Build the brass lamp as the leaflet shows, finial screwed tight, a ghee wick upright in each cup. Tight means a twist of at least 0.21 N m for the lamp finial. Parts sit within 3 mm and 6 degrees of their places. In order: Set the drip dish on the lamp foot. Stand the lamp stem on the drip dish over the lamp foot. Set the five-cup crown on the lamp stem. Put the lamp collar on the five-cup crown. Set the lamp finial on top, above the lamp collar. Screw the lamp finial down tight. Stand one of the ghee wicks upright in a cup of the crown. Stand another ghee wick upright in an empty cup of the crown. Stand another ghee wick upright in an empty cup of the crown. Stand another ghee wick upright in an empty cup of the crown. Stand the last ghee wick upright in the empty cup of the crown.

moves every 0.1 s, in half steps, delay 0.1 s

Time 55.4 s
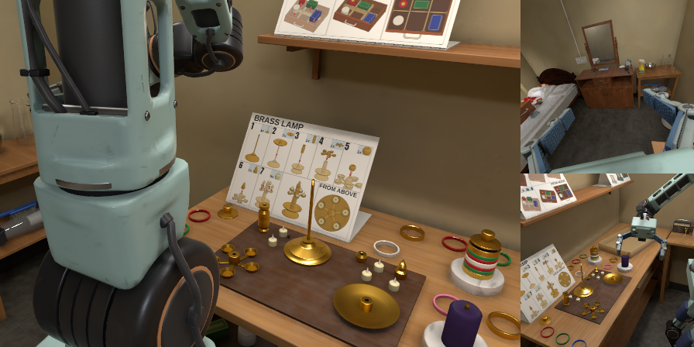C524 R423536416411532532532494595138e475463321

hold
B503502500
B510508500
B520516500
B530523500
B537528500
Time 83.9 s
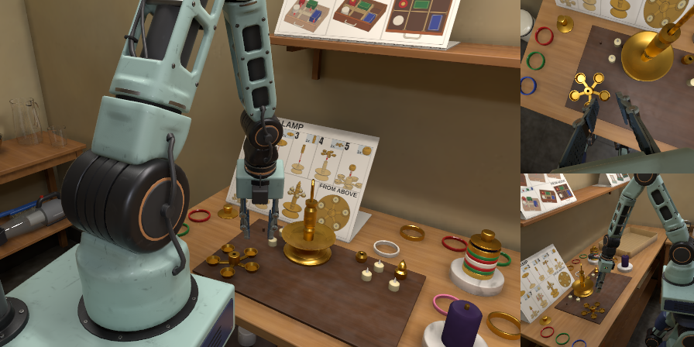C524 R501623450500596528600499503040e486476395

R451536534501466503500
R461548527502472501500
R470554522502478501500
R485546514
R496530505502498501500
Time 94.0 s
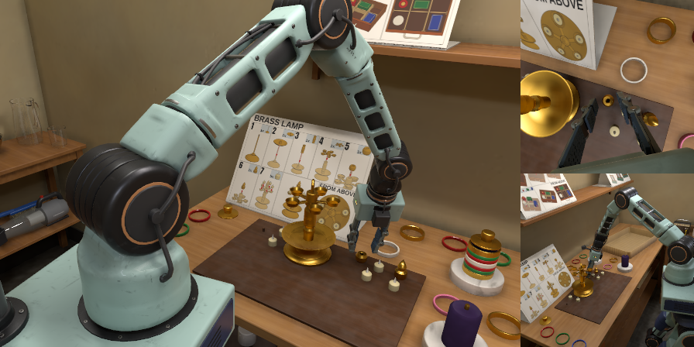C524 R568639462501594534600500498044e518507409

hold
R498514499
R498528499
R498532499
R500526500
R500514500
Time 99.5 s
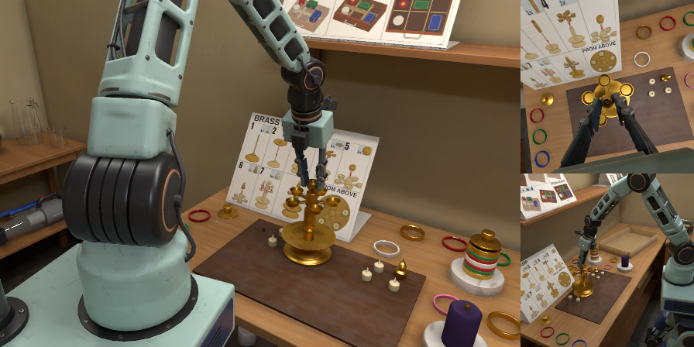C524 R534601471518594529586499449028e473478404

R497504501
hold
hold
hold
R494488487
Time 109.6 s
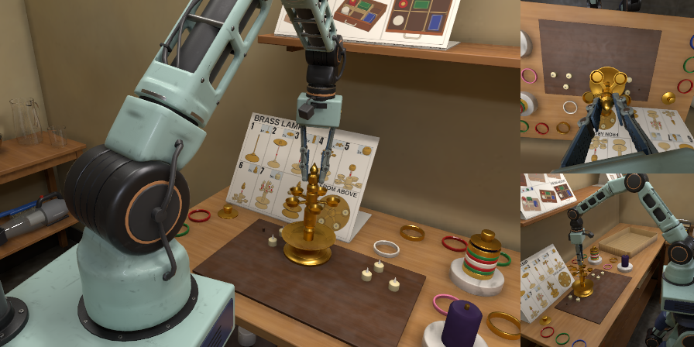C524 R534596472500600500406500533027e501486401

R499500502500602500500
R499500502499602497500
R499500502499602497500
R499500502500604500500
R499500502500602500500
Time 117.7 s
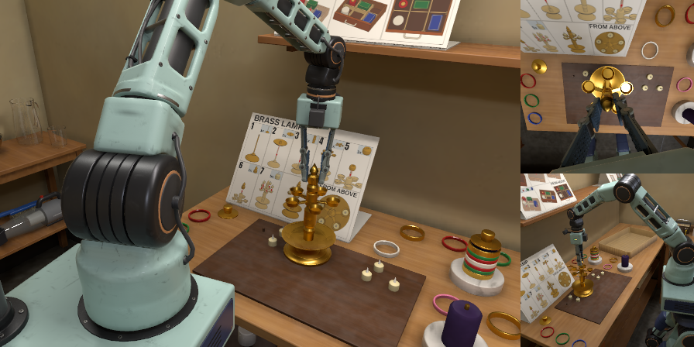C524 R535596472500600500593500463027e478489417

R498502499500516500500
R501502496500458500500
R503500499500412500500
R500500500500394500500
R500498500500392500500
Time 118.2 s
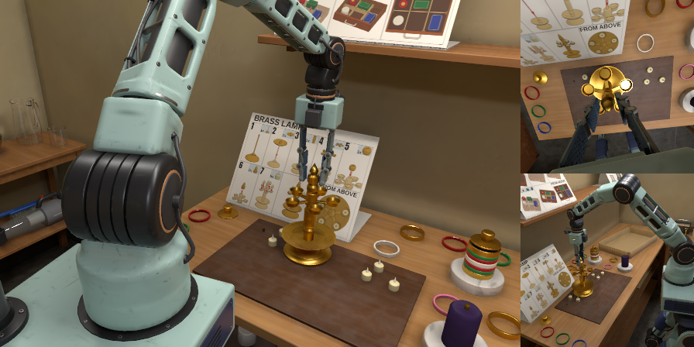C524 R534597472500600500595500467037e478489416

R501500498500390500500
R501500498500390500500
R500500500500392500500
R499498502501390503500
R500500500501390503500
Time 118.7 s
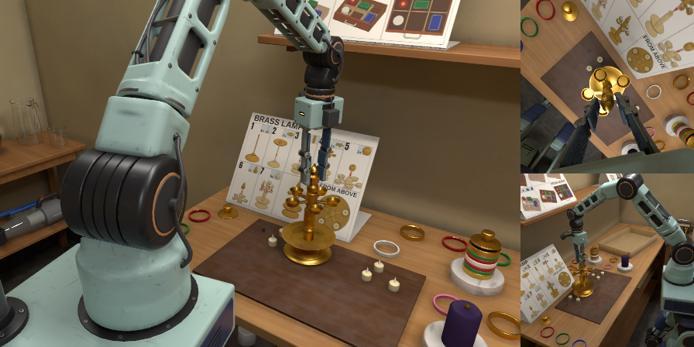C524 R534597472501600499577500564037e484486412

R503500499500388500500
R500500500500388500500
R500500500500390500500
R500500500499390502500
R500500500499390502500
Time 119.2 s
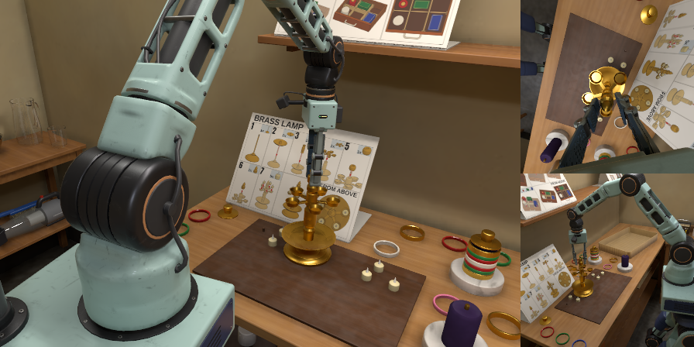C524 R534597472500600499494501600037e490485408

R500500500500392500500
R500500500500390500500
R500500500499390502500
R500500500499392502500e532502481
R500500500501392503500
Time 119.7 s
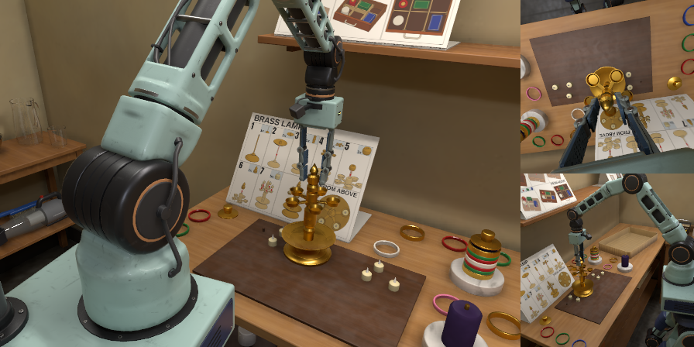C524 R534597472500600499407501536037e497486404

R501500498501390503500
R500500500500390500500
R500500500500390500500
R500500500500390500500
R502500501500390500500
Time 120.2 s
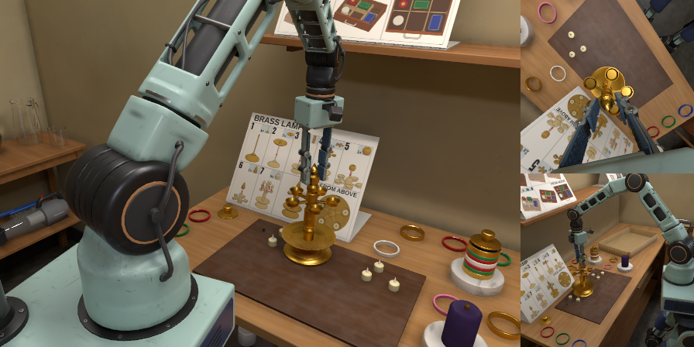C524 R534596472500600499421500439037e504487400

R500500500500390500500
R500500500499390502500
R501502498499392502500
R500500500500396500500
R500500500500436500500
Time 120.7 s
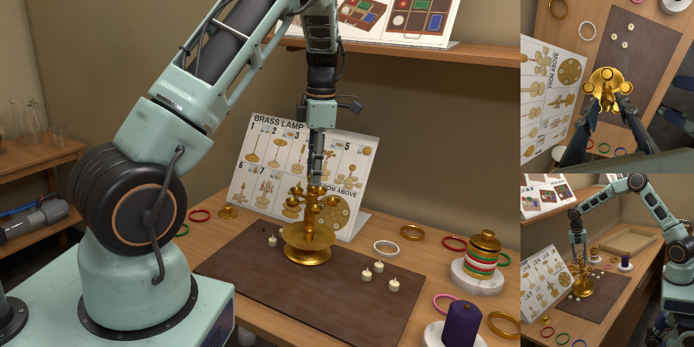C524 R534597472500600499512499401037e511489396

R500500500500480500500
hold
hold
R500500500500546500479
R500500500500592500500
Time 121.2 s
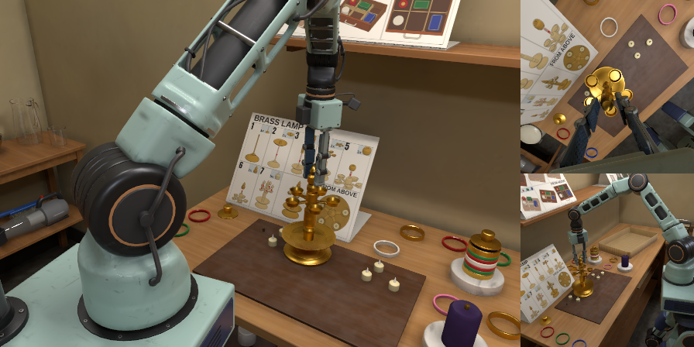C524 R534597472501600499540499408037e513490395

R497500501500608500500
R498500499500610500500
R499500502501608498500
R499500502501610498500
R499500502500610500500
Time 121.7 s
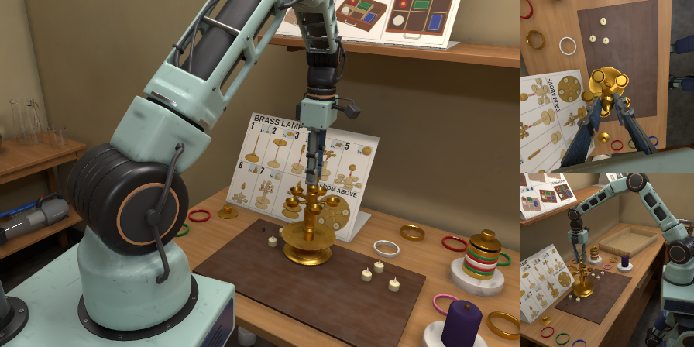C524 R535597472500600499448499414027e506487399

R499500502500610500500
R499500502501610498500
R499500502501608498500e480496510
R499500502501610498500
R499500502501610498500
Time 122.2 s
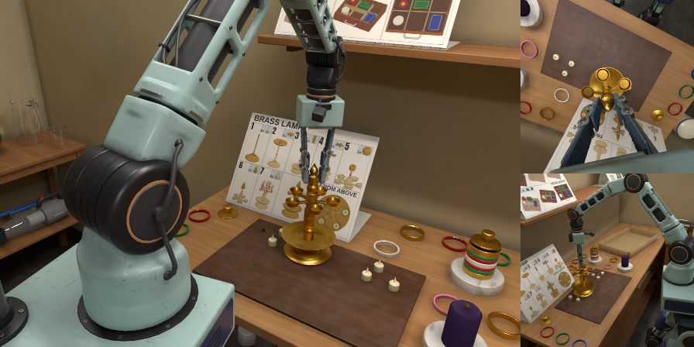C524 R534597472500600499400500490027e500486402

R499500502499608497500
R499500502499610497500
R499500502501612498500
R499500502501610498500
R499500502498608499500
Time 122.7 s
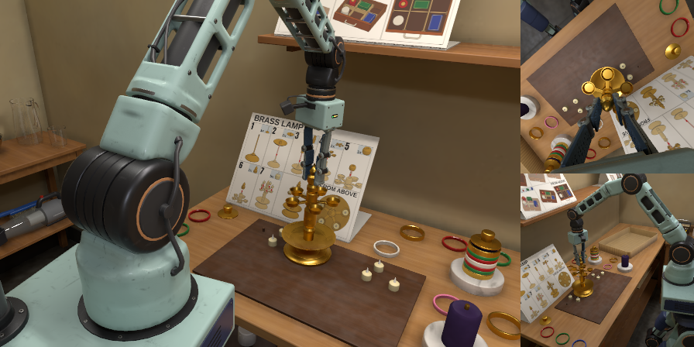C524 R534597472500600500441500581027e493485406

R499500502498608499500
R499500502498610499500
R500502500499608497500
R500502500498610499500
R500502500498610499500
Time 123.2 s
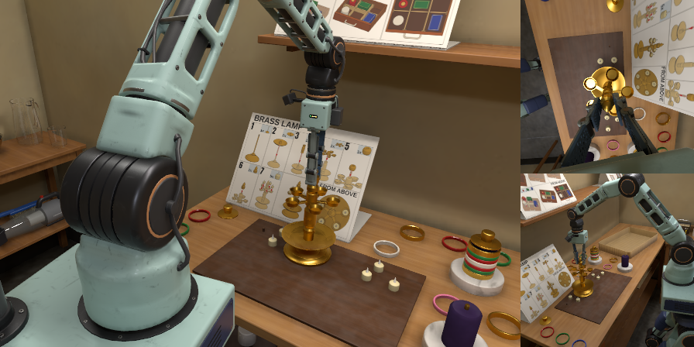C524 R534597472500600500539500592027e486486410

R500502500498608499500
R500502500498608499500
R500502500498610499500
R500502500498608499500
R498502499500608500500
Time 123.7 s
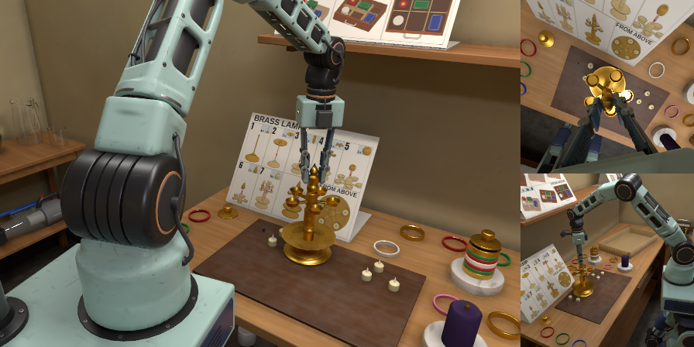C524 R535597472500600500600500503027e480488415

R498502499500602500510
R498502499498564499500
R500500500498516499500
R502500501500458500500
R500500500502412501500
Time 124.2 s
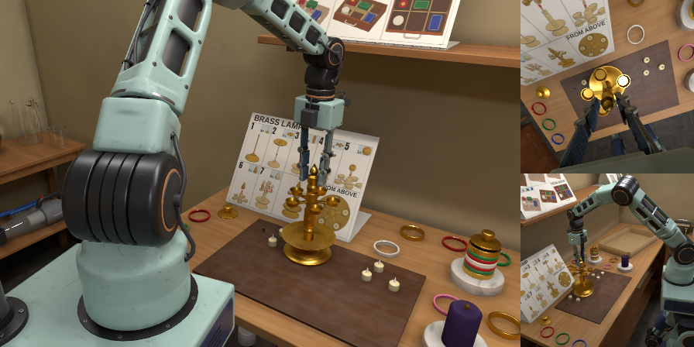C524 R534597472500600499579499439037e475490419

R501500498500394500500
R500500500500390500500
R502498501500390500500
R500498500502388501500
R500500500501390503500e532492479
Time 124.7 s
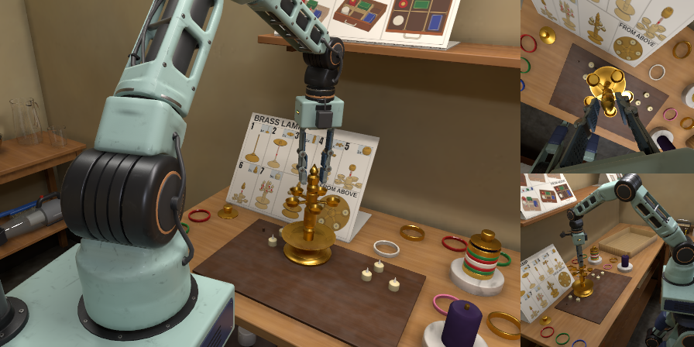C524 R534597472500600499596500527037e481488414

R500500500499392502500
R502500501500390500500
R500500500500390500500
R500500500500390500500
R500500500501390503500
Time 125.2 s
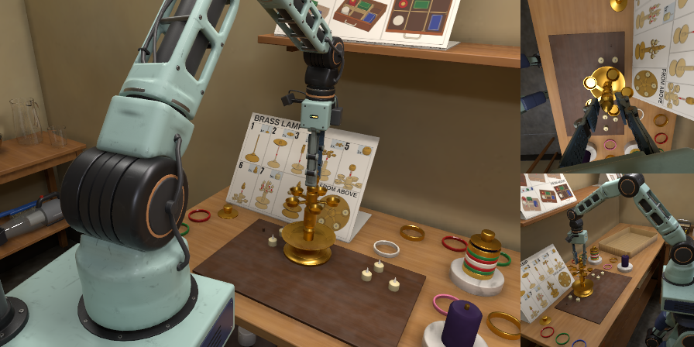C524 R534597472500600499525501597037e488486409

R500500500499392502500
R500498500500392500500
R500500500500390500500
R501500498499392502500
R500500500499392502500
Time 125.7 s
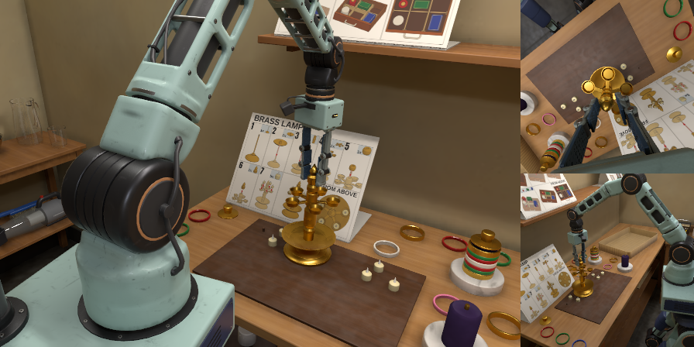C524 R534597472501600499429501570037e494485405

R500500500501390503500
R500500500500392500500
R500500500500388500500
R500500500499388502500
R501500498499392502500e533508482
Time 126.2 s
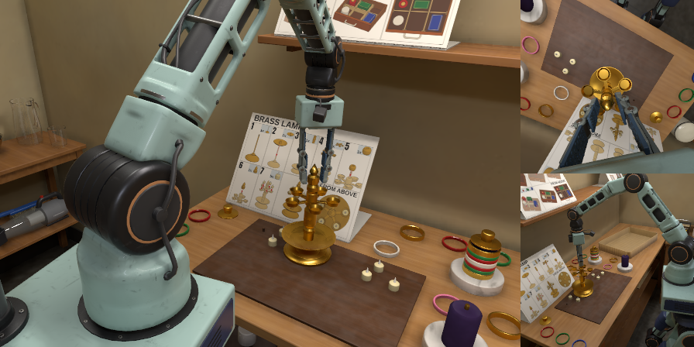C524 R534597472500600499403500475037e501486402

R500502500502392501500
R500500500502390501500
R500500500500390500500
R500500500500392500500
R500500500499390502500
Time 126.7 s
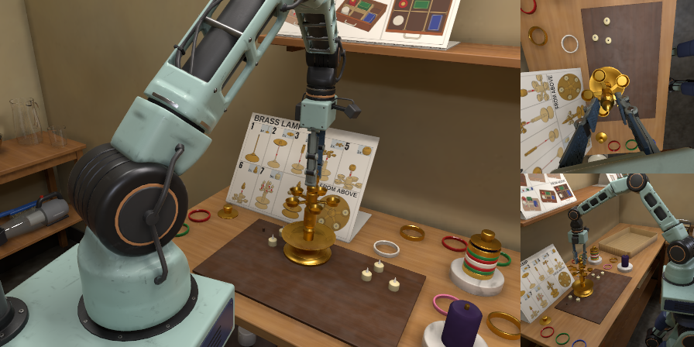C524 R534597472500600500472500404037e509488397

R500500500499398502500
R500500500500438500500
R500500500
hold
hold
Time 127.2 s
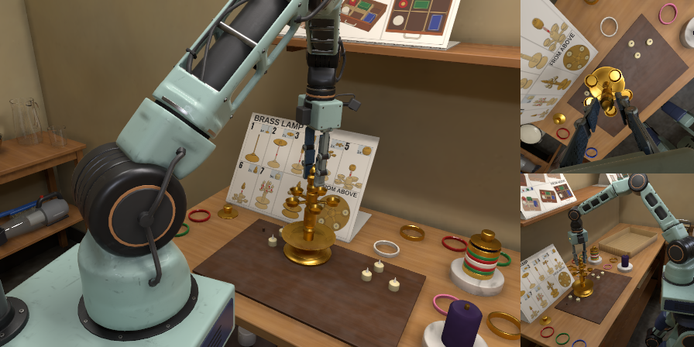C524 R534597472500600499540499408037e513490395

R500500500500546500479
R500500500500592500500
R499500502500610500500
R499502502500610500500
R500502500501608498500
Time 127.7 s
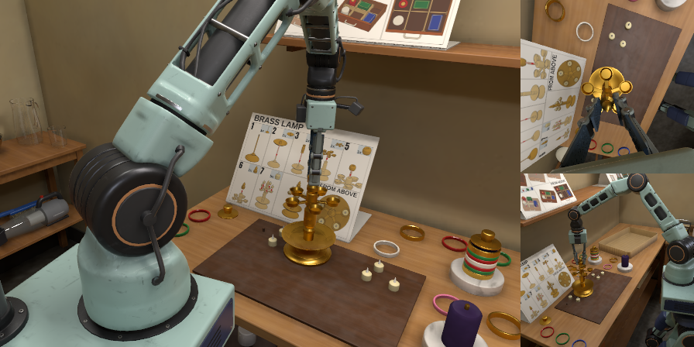C524 R534597472500600499497499400027e510489397

R500502500499610497500
R500502500498610499500
R500502500500610500500
R500502500500610500500
R500502500500610500500
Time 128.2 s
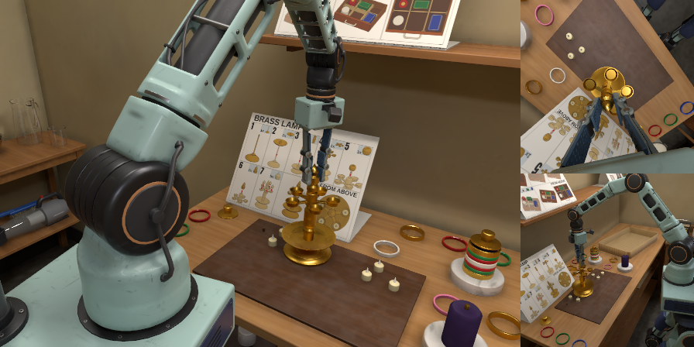C524 R534597472500600500408500460027e502486401

R500502500498610499500
R499502502498612499500
R499502502499612497500
R500502500501608498500
R500502500501610498500
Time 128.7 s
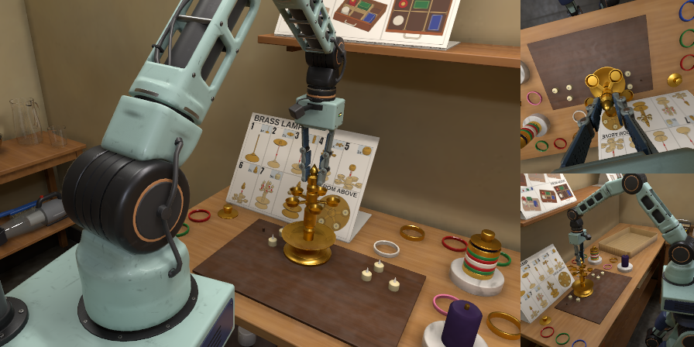C524 R534597472500600499419500559027e495486405

R499502502498610499500
R499502502498608499500e483502513
R499502502499608497500
R499502502499610497500
R499502502500610500500
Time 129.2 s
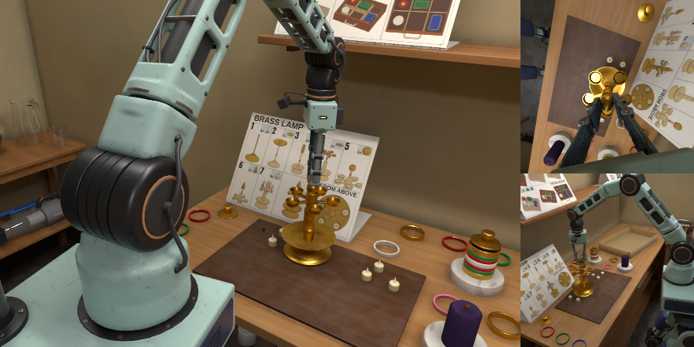C524 R535597472500600500509500600027e490486409

R499502502500610500500
R499502502498608499500
R497502501498610499500
R499502502498610499500
R499502502500610500500
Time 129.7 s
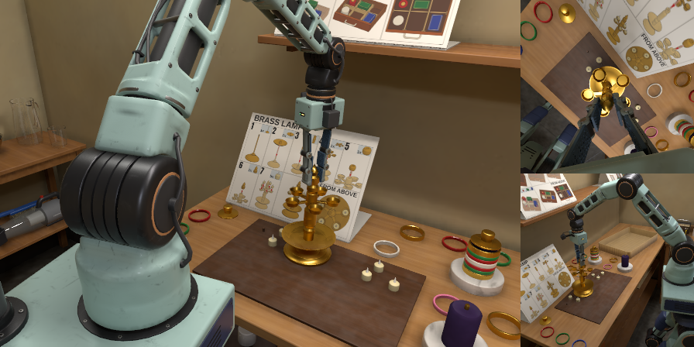C524 R535597472500600500590500543027e483487413

R499502502500608500500
R499502502498608499500
R499502502498602499510
R499502502500564500500
R498502499500518500500
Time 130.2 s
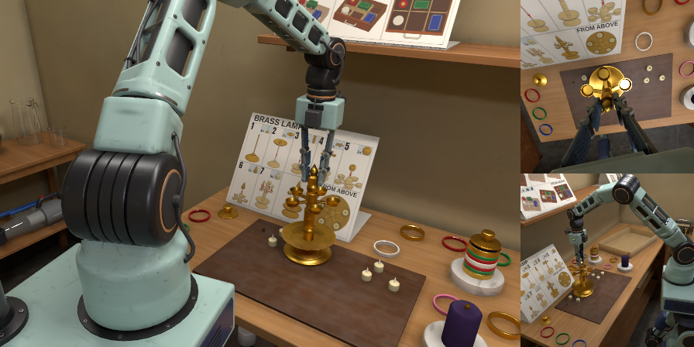C524 R535597472500600499585500447028e476490418

R501500498500460500500
R501500498500414500500
R502500501500394500500
R500500500500388500500
R500498500502388501500
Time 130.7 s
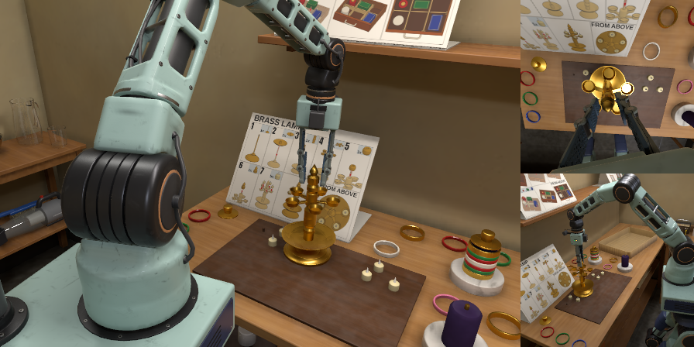C524 R534597472500600499599500486037e479489416

R500500500502390501500
R500500500500390500500
R500500500500392500500
R500498500500392500500
R501500498499390502500
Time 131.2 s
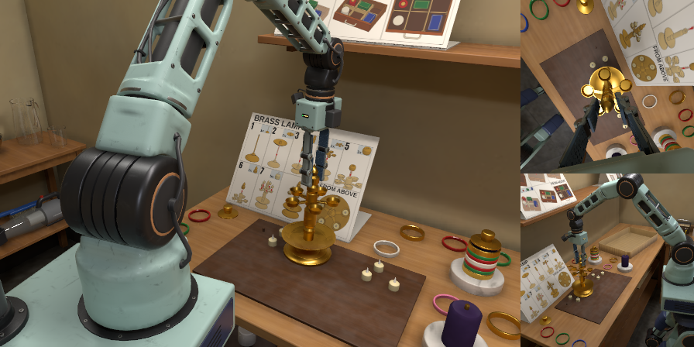C524 R534597472500600499562500579037e485486411

R500500500499390502500
R500500500501392503500
R500500500502390501500
R500500500500388500500
R500500500500388500500
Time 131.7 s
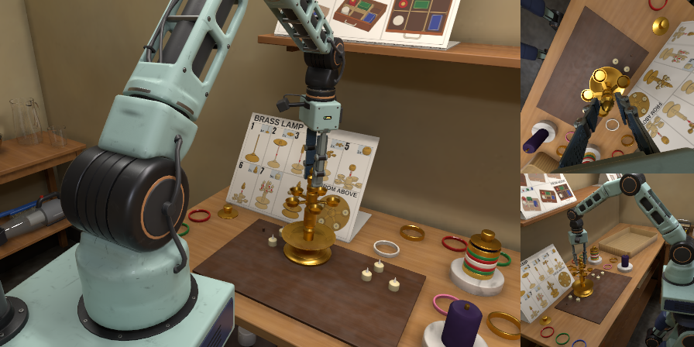C524 R534597472500600500464500593037e492485407

R502500501499392502500e532502481
R502500501499392502500
R500500500500390500500
R498500499500388500500
R500500500499392502500
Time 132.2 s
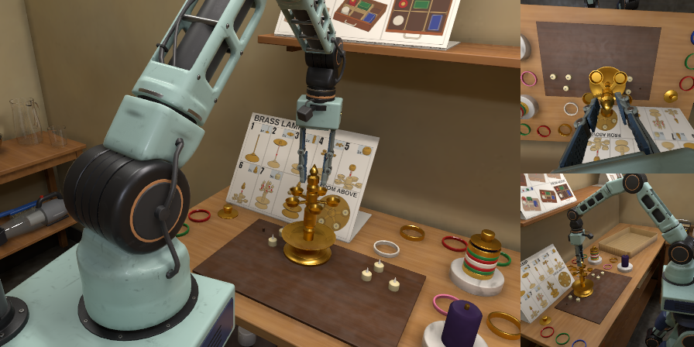C524 R534597472500600499401500516037e499486403

R502500501499390502500
R500502500500392500500
R498500499500390500500
R500500500499390502500
R503500499499390502500
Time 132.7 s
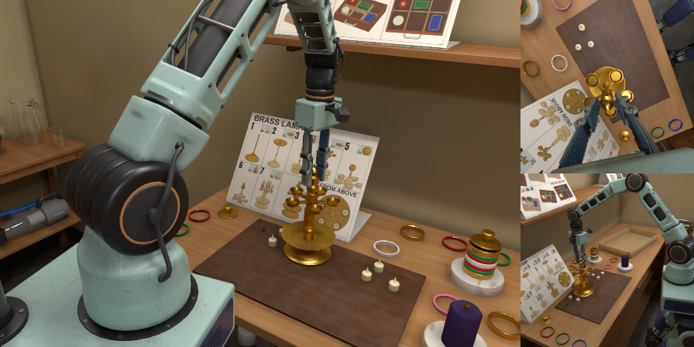C524 R534597472501600499436500424037e505487399

R501500498502392501500
R500500500502392501500
R500500500500400500500
R500502500499436502500
R500500500499478502500
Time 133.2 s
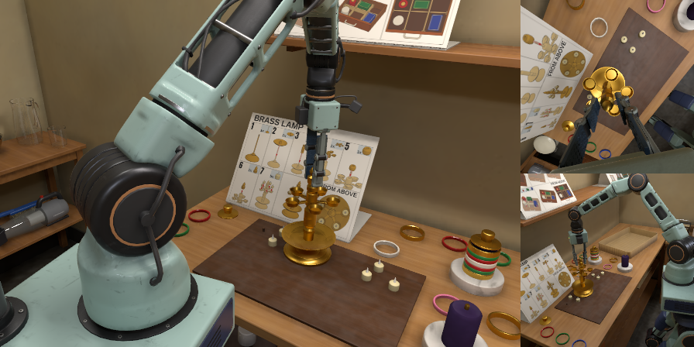C524 R534597472500600500531500405037e512490395

hold
hold
R500500500501546498479
R500500500501588498500
R497500501500602500500
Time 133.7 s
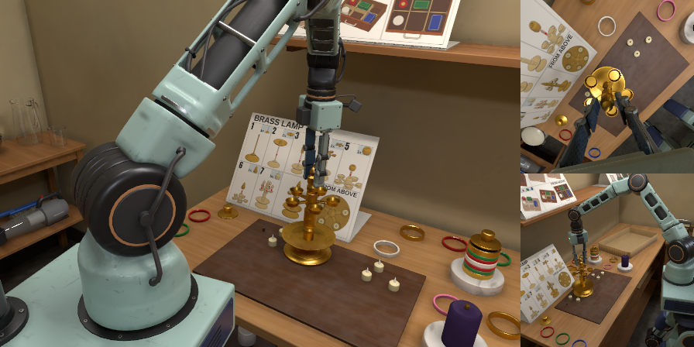C524 R535597472500600500528500404037e512490395

R500502500500602500500e482494511
R500502500500606500500
R500502500500606500500
R500502500498606499500
R499502502498604499500
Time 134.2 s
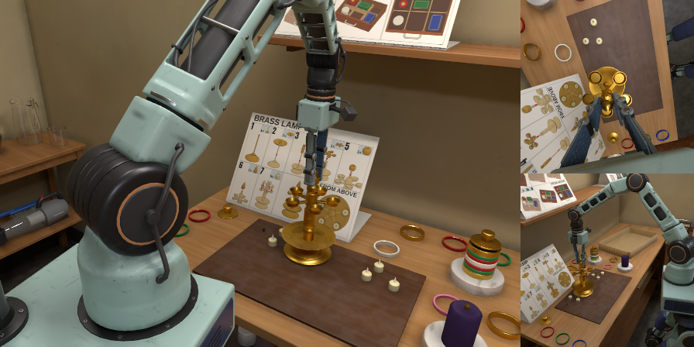C524 R534597472500600500436500423027e506487399

R499502502498604499500
R500502500500602500500
R500502500501604498500
R500502500501606498500
R499502502498606499500
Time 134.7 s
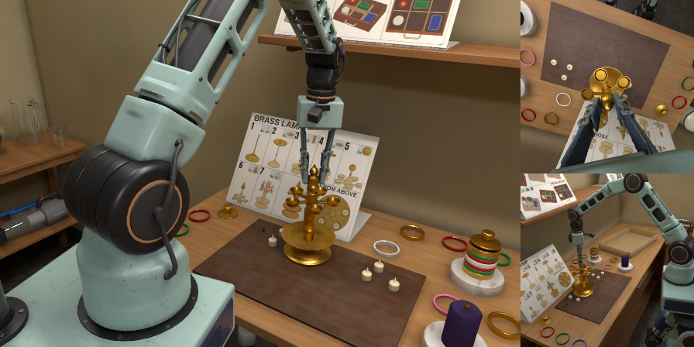C524 R534597472500600500401500510027e499486403

R499502502498602499500
R499502502499606497500
R500502500501604498500
R500502500501602498500
R499502502498602499500
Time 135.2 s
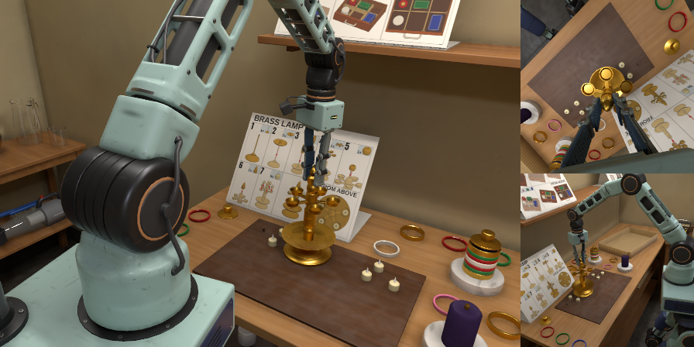C524 R534597472500600500455500589027e493486407

R499502502498602499500
R499502502498604499500
R499502502499606497500
R499502502499602497500
R499502502500582500500
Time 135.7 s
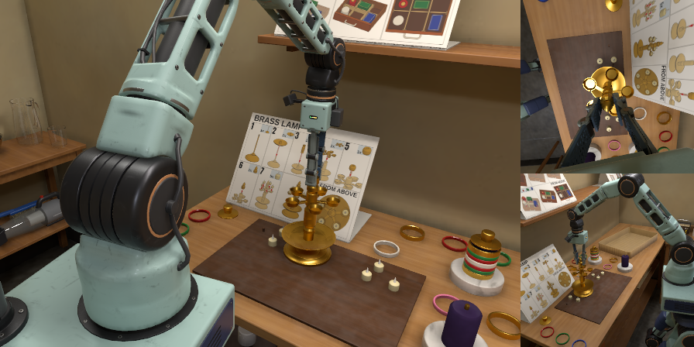C524 R534597472500600500549500587027e486486411

R499502502500566500500
R499502502500556500500
R499502502500554500500
R499502502500552500500
R499502502500554500500
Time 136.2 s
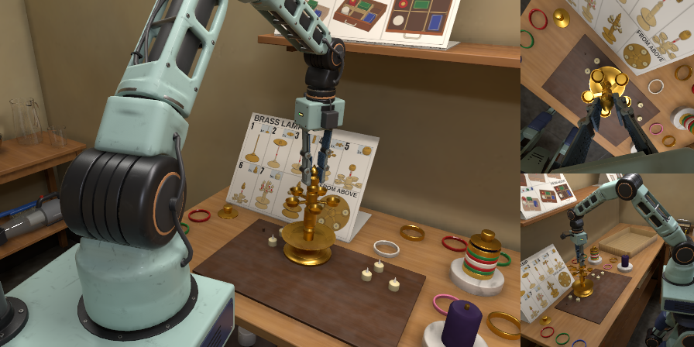C524 R535597472500600500592500540027e482487414

R499502502498554499500
R499502502498554499500e494504506
R500502500500556500500
R499502497502552501500
R499502497500540500500
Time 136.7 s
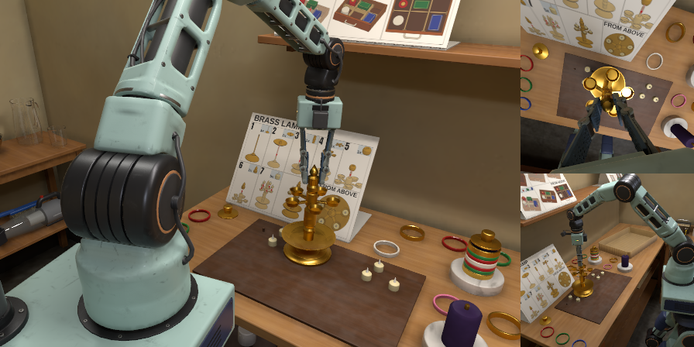C524 R535597472500600500599500490026e479488416

R498502499498528499500
R500500500500500500500
hold
hold
hold
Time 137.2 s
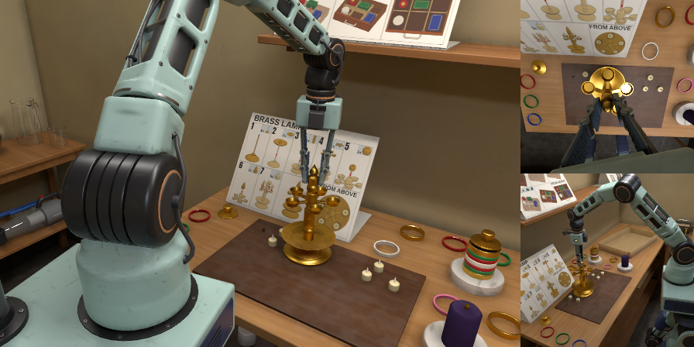C524 R535597472500600500596500473026e478488416

hold
R500500500500498500511
hold
hold
hold
hold
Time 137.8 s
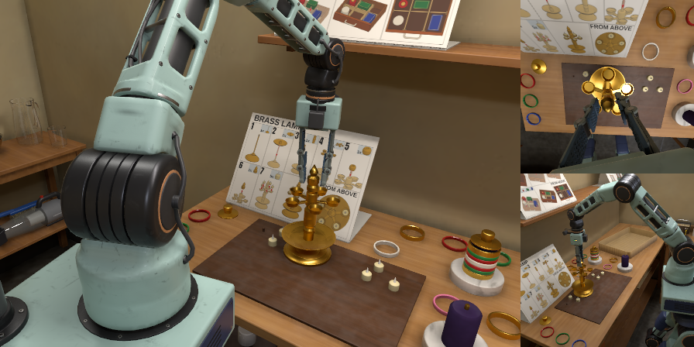C524 R535597472500600500597500474037e478488416

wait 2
R497494491
R493486477
R482476460500486500500
R469472448499468497500
R454480449495442496500
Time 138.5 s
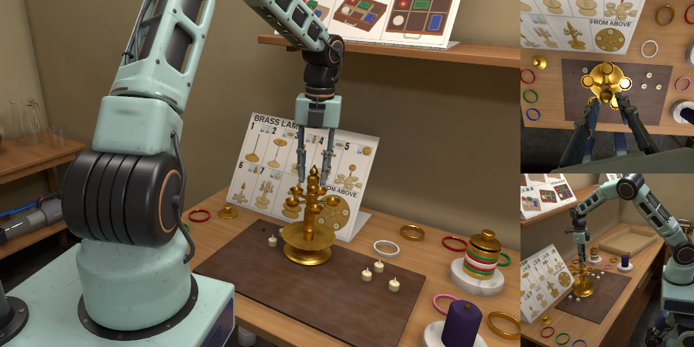C524 R533595467501600500598500478037e477484412

R444496467491418495497
R441514489489402496500
R442524504486398497500
R447530514486398497500
R449532519485400499500
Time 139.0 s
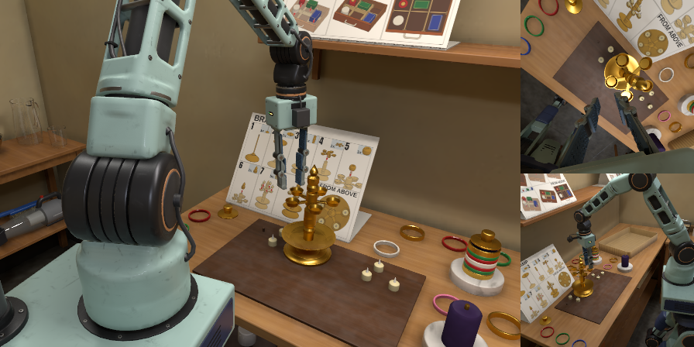C524 R518595460506600495585497552034e471477403

R454532523485398501500
R461532527484400503500
R467534529482400504500
R475534532482400504500
R482534534479398506500
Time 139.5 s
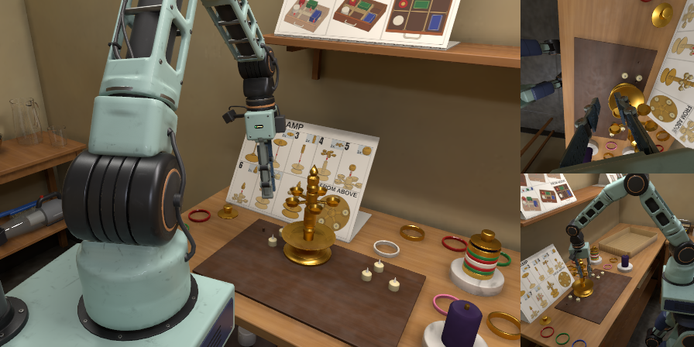C524 R507603467513599489507510599034e471482410

R490532537479400508500
R495534540476400509500
R501534542476400509500
R510534546475400511500
R518534548473402512500
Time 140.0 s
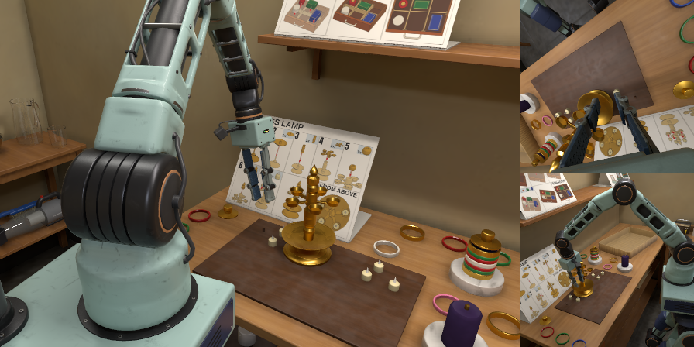C524 R504613477520597483424526559034e475492421

R522534547473404512500
R524536548472404514500
R529542546470404515500
R535550541468404515500
R535556527472418514500
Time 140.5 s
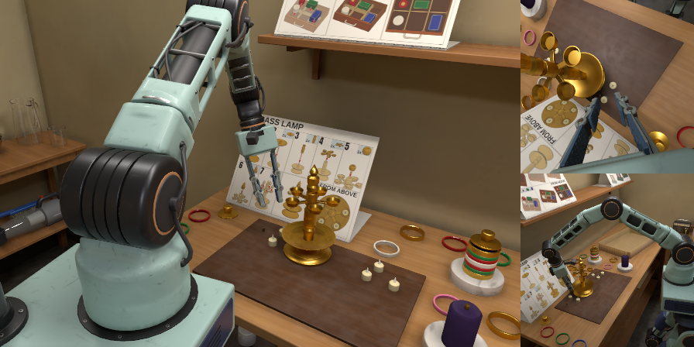C524 R510623490526594477407517467034e483511432

R537560510477434513500
R531552496487456508500
R520534490495480503500
R509518491
hold
